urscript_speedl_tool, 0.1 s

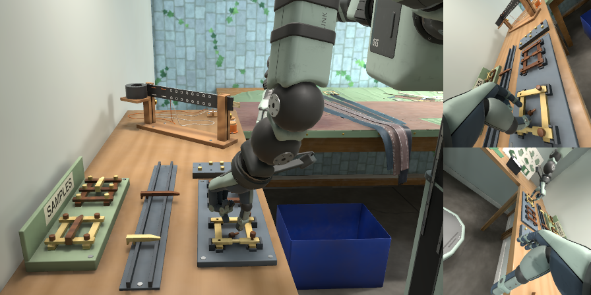R 144 331 1063, 1 100 0, -38 1 -92, 81, tips 13 -10 103, 18 89 104, 3 90 105, -11 90 102. L 21 353 606, 0 100 0, 68 0 -74, 11, tips 13 -22 104, 13 -55 105, 5 -36 62, -8 -34 55. Base. Camera 399, 0 34 94, 100 -1 0

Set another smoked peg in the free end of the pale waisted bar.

speedl(in_tool([0.000, 0.000, 0.000, 0.00, 0.00, 0.00]), a=5) # right
rq_move(0) # right
set_thumb([0.000, 0.000, 0.000]) # right
set_index([0.000, 0.000, 0.000]) # right
set_middle([0.000, 0.000, 0.000]) # right
set_ring([0.000, 0.000, 0.000]) # right
speedl(in_tool([-0.001, 0.001, 0.009, -0.01, 0.00, -0.04]), a=5) # left
rq_move(223) # left
set_thumb([0.005, -0.021, -0.003]) # left
set_index([0.001, 0.018, -0.003]) # left
set_middle([0.000, 0.000, 0.000]) # left
set_ring([0.000, 0.000, 0.000]) # left
set_base([0.000, 0.000, 0.00])
